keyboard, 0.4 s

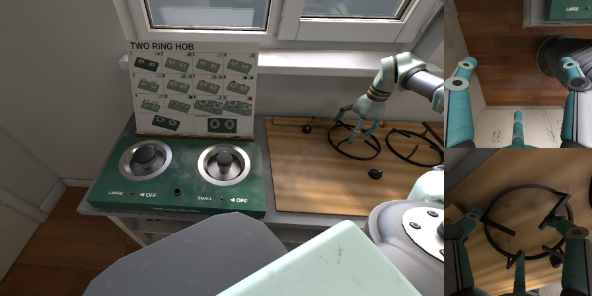R 488 500 521, 0 100 0, 43 0 -90, 107, tips 0 -72 147, 46 32 148, -45 33 147. L -502 270 119, 0 100 0, 90 0 43, 142, tips 0 82 147, 71 -41 147, -71 -41 147. Base. Head -25 49. Camera 557, 0 75 66, 100 0 0

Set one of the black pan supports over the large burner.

R> a56 r62 s34 q1 x15 L> s1
